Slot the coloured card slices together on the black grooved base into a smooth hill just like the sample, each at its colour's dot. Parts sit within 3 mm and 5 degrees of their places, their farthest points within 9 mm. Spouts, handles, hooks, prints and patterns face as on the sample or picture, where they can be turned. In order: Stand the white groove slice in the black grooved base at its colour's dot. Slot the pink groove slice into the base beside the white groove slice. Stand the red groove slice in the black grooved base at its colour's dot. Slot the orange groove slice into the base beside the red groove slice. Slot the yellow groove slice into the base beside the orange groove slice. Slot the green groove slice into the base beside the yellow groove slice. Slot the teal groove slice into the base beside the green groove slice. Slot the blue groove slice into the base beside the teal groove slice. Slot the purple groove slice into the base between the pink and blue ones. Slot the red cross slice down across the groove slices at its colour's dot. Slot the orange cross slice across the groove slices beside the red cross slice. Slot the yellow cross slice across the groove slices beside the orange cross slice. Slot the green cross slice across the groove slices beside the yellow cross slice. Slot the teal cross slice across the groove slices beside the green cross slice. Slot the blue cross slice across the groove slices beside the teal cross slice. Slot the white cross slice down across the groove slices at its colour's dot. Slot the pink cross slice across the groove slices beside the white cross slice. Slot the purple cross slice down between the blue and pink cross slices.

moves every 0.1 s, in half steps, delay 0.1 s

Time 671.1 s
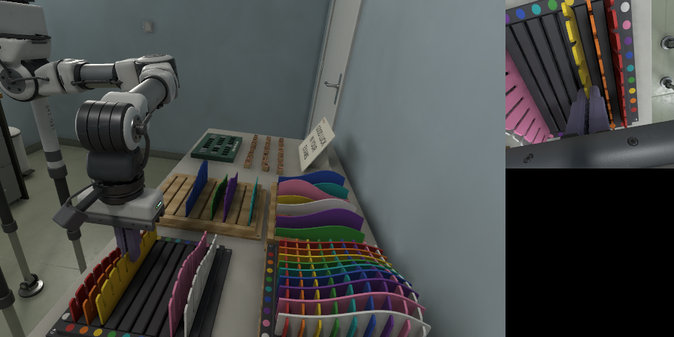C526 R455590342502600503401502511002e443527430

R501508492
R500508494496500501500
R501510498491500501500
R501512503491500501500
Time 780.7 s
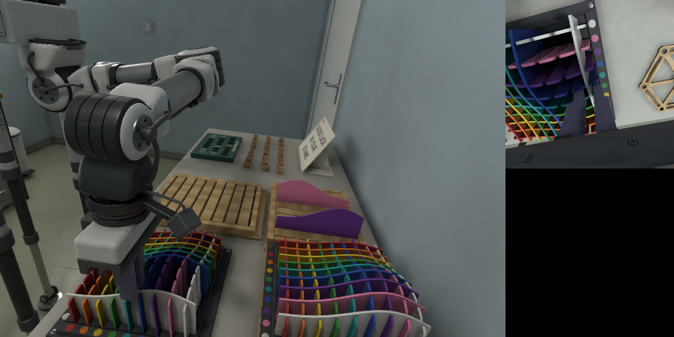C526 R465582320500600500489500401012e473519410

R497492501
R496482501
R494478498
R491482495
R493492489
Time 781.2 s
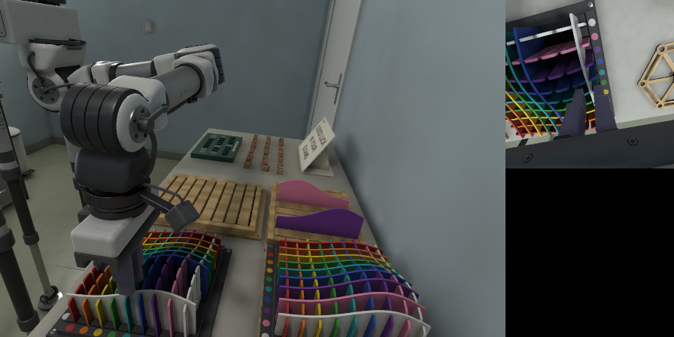C526 R464579320500600500489500401012e472517410

R497500486
R500514489
R499524496
R501526498
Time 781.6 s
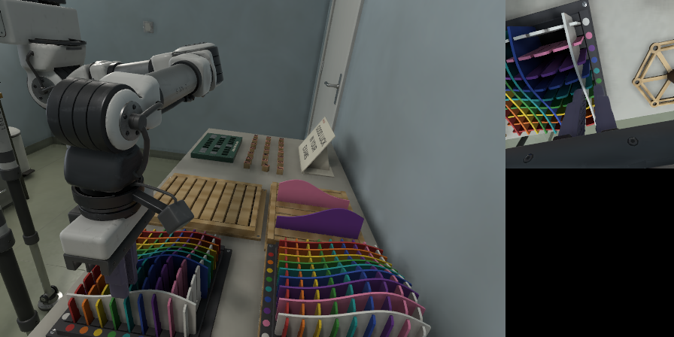C526 R463579318500600500489500401012e472517408

R500518500
R502512501
R502512501
hold
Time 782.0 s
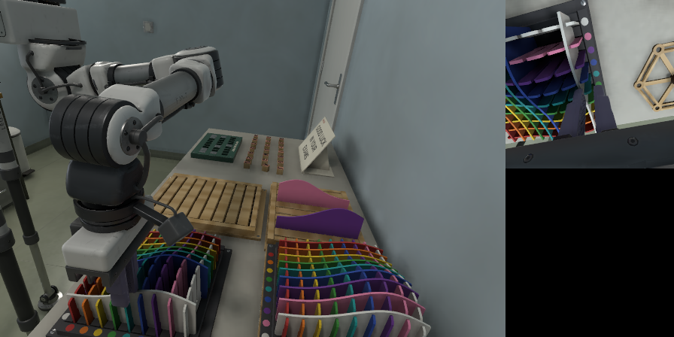C526 R463582318500600500489500401012e472519408

hold
R502494501
R503476503
R511452510
R521440524
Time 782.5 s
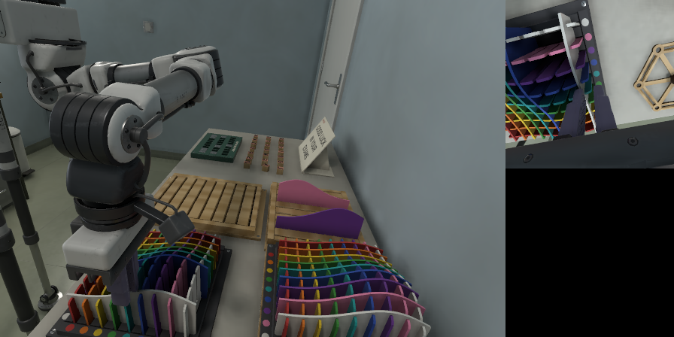C526 R464581318500600500489500401012e472518408

R546448550
R567464575
R582482591
R585494596498500499500
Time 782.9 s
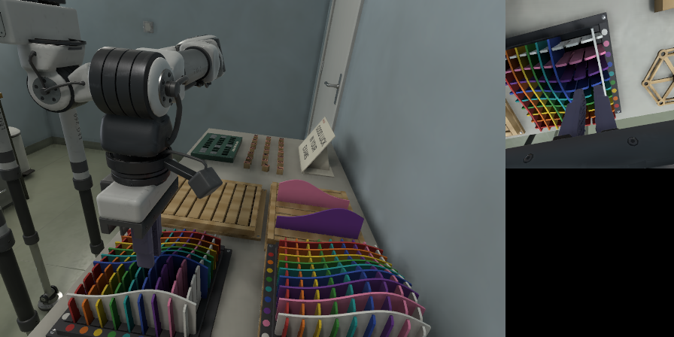C526 R474570329500600500489500401012e472513422

R588502597
R588504597
R588502597e495514575
R588502597e492516571
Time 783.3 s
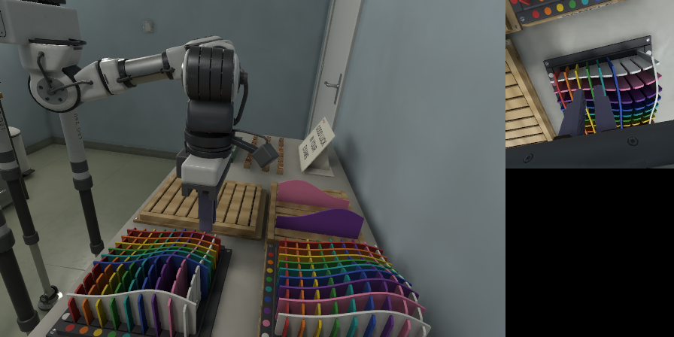C526 R489570346501600499489499401012e472514436

R588502599
R586504597
R586502597
R586502597
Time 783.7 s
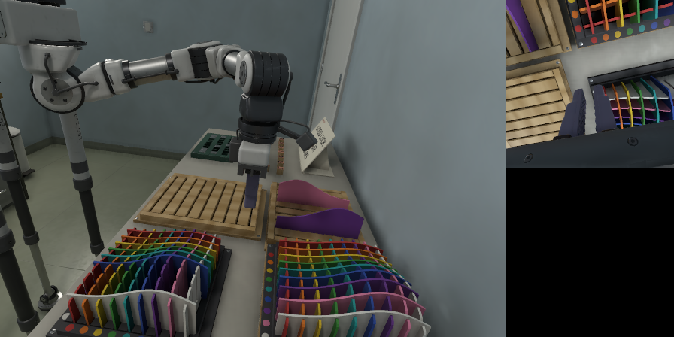C526 R507571366501600499489499401012e470517449

R588502599
R588504599
R586504597
R587506595
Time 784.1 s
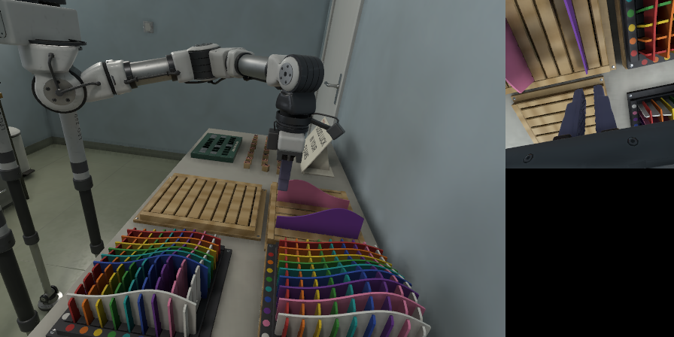C526 R526571388501600499489499401012e468519458

R587512595
R582520593
R565536574
R547552553
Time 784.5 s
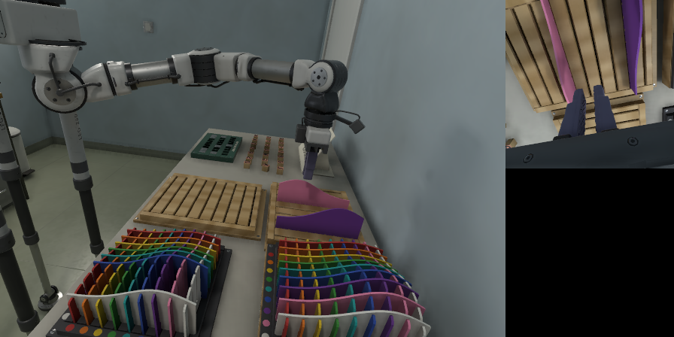C526 R542573404501600499489499401012e468522459

R525558526
R509554510
R502536501
R501518498500500500500
